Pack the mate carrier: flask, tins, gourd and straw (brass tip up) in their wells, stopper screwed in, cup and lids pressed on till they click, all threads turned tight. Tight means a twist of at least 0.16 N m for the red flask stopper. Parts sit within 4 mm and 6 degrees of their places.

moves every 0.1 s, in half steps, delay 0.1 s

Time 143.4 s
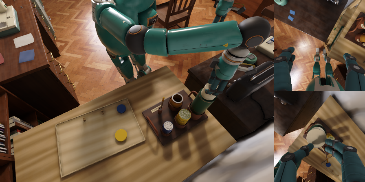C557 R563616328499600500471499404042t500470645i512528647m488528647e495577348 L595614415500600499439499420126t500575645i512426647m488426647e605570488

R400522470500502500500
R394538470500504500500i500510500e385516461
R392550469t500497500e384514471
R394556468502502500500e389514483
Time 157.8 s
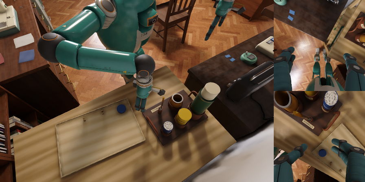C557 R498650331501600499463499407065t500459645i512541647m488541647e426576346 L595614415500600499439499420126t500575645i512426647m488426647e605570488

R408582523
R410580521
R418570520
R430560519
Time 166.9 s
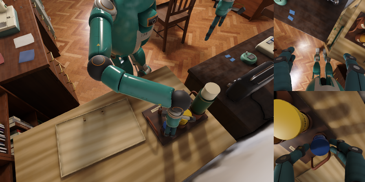C557 R532663306501600498480499402054t500464645i512535646m488536647e464597338 L595615415500600499439499420126t500575645i512426647m488426647e605570487

R498482500t500505500i500495500m500495500
R500480500t500505500i500495500
R502482500t500505500m500495500
Rt500505500i500495500m500495500
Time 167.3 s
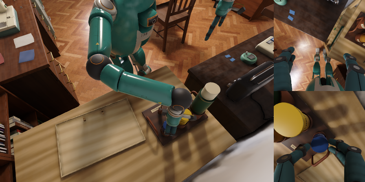C557 R532659306501600498480499402046t500468645i512531646m488531647e463595338 L595615415500600499439499420126t500575645i512426647m488426647e605570487

Rt500502500i500499500m500499500
Rt500507498i500495499m500495499
Rt500505500i500495500m500494500
Rt500505500m500495500
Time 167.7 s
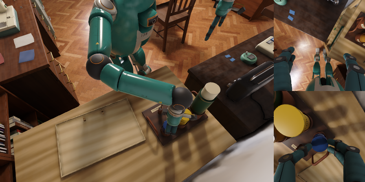C557 R532659306501600498480499402037t500473645i512527646m488528646e463595338 L595615415500600499439499420126t500575645i512426647m488426647e605570487

Rt500506499i500495499m500495499
Rt500503500i500496500m500496500
Rt500503501m500496501
Rt500502501i500497501m500497501
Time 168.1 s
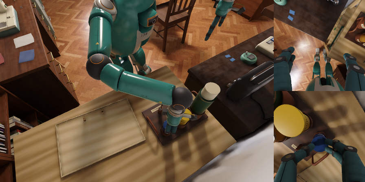C557 R532659306501600498480499402026t500479645i512522646m488522646e464595338 L595615415500600499439499420126t500575645i512426647m488426647e605570487

Ri500497501m500497500
Rt500505498i500496499m500495498
Rt500501500i500499500m500498500
Rt500505499i500496499m500496499
R500504500t500510497i500492498m500492498
R500510500t500498501i500500501m500501501
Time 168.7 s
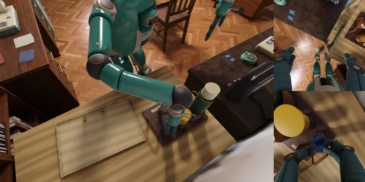C557 R532659306501600498480499402012t500486644i512515645m488515645e464595338 L595615415500600499439499420126t500575645i512426647m488426647e605570487

R500514500
R500516500
R500522500t500494502i500504501m500506502
R500526500t500493502i500505501m500507502
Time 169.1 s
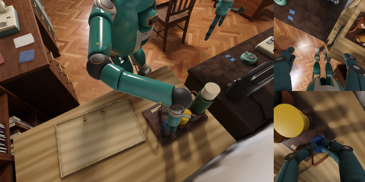C557 R532660306501600498480498402011t500486644i512515646m488513645e464596338 L595614415500600499439499420126t500575645i512426647m488426647e605570487

R498530500t500492502m500508502
R498530500t500491503i500506502
Rt500490504i500506502m500509503
Rt500489505i500507503m500510504
R500530498t500488505m500511504
Rt500487505i500508503
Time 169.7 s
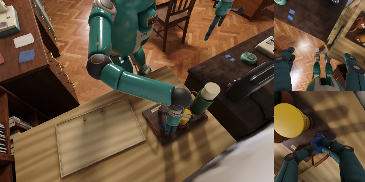C557 R532660306501600498480498402012t500486643i512515645m488514645e464596338 L595615415500600499439499420126t500575645i512426647m488426647e605570487

Rt500486505m500512504
R500524500t500485505i500509503m500513504
R500514500t500481505i500512503m500516504
R500508500t500478505i500514504m500518505
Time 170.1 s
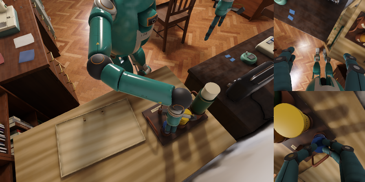C557 R532660306501600498480499402014t500485644i512516646m488516645e464596338 L595615415500600499439499420126t500575645i512426647m488426647e605570487

R500504500t500479504i500512503m500517504
R500498502t500486502
R498490500t500503499i500507500m500511501
R496474496t500500497i500509498m500516498
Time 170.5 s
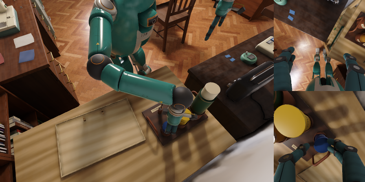C557 R532658306501600498480498402049t500466648i512530649m488533649e464595338 L595615415500600499439499420126t500575645i512426647m488426647e605570487

R494460496t500495498i500509498m500509498
R489454493i500505499m500502498
R481452490i500502499m500497499
R479454486
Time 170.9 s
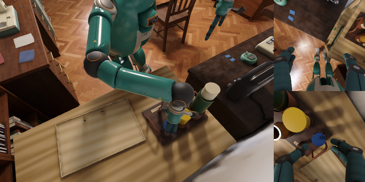C557 R529648305501600498480499402061t500461646i512538647m488540647e461591338 L595614415500600499439499420126t500575645i512426647m488426647e605570488

R477458484
R477462484
R481468488
R487478491
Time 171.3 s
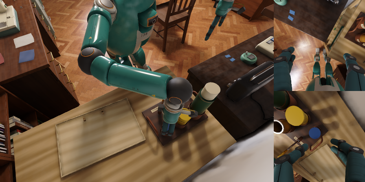C557 R525639302501600498480499402060t500461646i512538647m488539647e458587338 L595614415500600499439499420126t500575645i512426647m488426647e605570487

R492486493
hold
hold
R498502500
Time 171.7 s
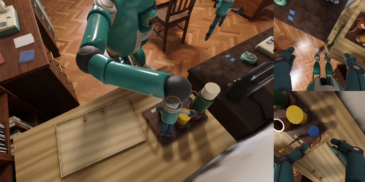C557 R524637301501600498480499402060t500461646i512538647m488539647e458586338 L595614415500600499439499420126t500575645i512426647m488426647e605570487

hold
hold
hold
hold
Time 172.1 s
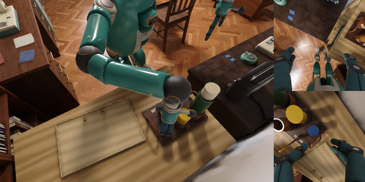C557 R523637301501600498480499402060t500461646i512538647m488539647e458586338 L595614415500600499439499420126t500575645i512426647m488426647e605570487

R500502500
hold
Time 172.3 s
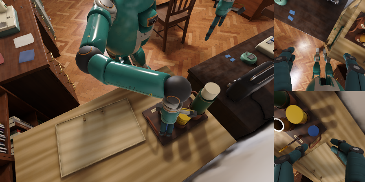C557 R523637301501600498480499402060t500461646i512538647m488539647e458586338 L595614415500600499439499420126t500575645i512426647m488426647e605570487

hold
hold
hold
hold
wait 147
done
